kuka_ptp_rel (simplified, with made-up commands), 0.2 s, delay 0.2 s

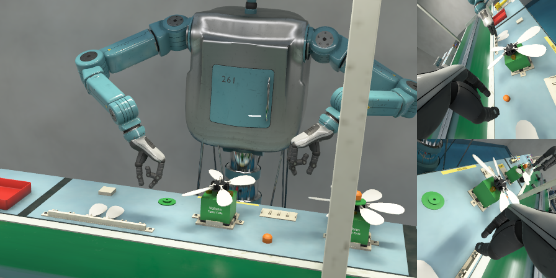R joints 63 52 -79 99 88 -56 -60, 440 -206 117, 16 -13 -98, -11 98 -15, 5, tips 15 32 124, 16 61 125, 7 43 74. L joints 35 63 -38 119 80 -62 -21, 407 232 204, 1 0 -100, -47 88 0, 16, tips 15 -25 124, 16 -68 125, 7 -44 74. Torso joints 349. Base. Camera 2046 339 810, -93 -21 -31, -24 97 5

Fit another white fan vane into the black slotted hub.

R: PTP_REL {A1 -2.56, A2 0.17, A3 2.52, A4 -7.94, A5 5.30, A6 0.96, A7 -8.79}
R: GRIP(4.7)
L: GRIP(15.0)
